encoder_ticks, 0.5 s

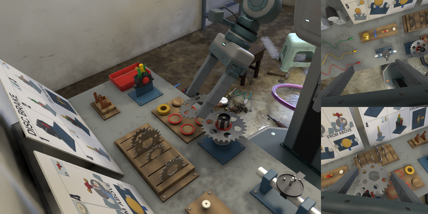R joints 118 8 -116 113 -108 73 133, 626 14 1003, 59 -7 -80, -36 -92 -18, 99. L joints 128 48 -109 92 -65 99 -138, 589 343 1163, 0 0 -100, 0 -100 0, 128. Torso joints 659. Base. Camera 926 420 1430, -33 -68 -66, -86 50 -8
3394,2140,731,3333,824,2878,3561,99,3507,2599,806,3099,1309,3178,476,128,659,0,0,2048

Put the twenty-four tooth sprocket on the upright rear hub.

3406,1964,675,3423,699,3005,3664,90,3507,2597,806,3099,1309,3177,478,128,660,0,0,2048
